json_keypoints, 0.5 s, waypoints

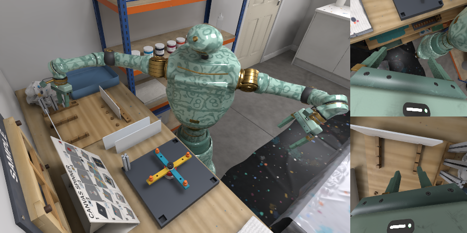R 301 -724 167, 21 -7 -98, -30 -95 0, 44. L 360 411 274, 15 -54 -83, -96 -27 1, 110. Base. Camera 1060 34 934, -72 -12 -68, -21 98 4
{"right": {"points": [276.4, -715.7, 283.6, 311.0, -693.3, 166.5, 291.7, -754.1, 166.6]}, "left": {"points": [342.8, 476.2, 373.5, 297.7, 393.3, 274.9, 422.8, 428.7, 273.7]}, "base": [0.0, 0.0, 0.000]}

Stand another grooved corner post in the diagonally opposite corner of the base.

{"right": {"points": [199.2, -848.1, 281.9, 245.6, -846.8, 166.7, 205.0, -895.9, 167.4]}, "left": {"points": [343.0, 476.1, 373.5, 297.9, 393.3, 274.8, 423.0, 428.7, 273.6]}, "base": [0.0, -0.1, 0.000]}
